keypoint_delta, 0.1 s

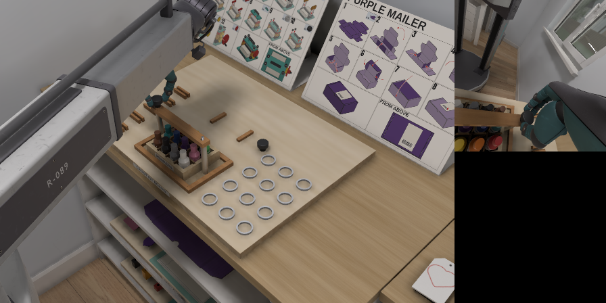R -182 719 992, 1 100 2, -97 1 -23, 19, tips 14 30 121, 23 64 123, 7 64 122, -8 29 71, -16 30 61. Base. Camera 868, -2 67 75, 100 3 0

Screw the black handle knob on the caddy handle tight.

R500500500485501485515500514t504524490i499487496m499489496r500499496l500500498 B500500500
